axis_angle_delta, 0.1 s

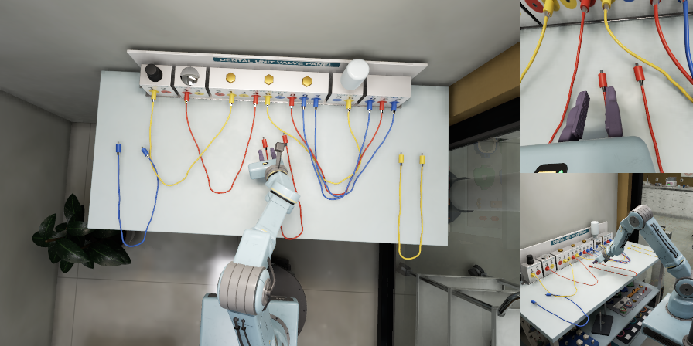R 667 13 57, 74 19 -64, 24 -97 -1, 25. Base. Camera 494 35 1264, 9 1 -100, 5 -100 0

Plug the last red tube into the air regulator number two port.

position: 0.4 0.0 -0.4; rotation: -0.27 0.88 -0.40 0.1
base: 0.0 0.0 0.0
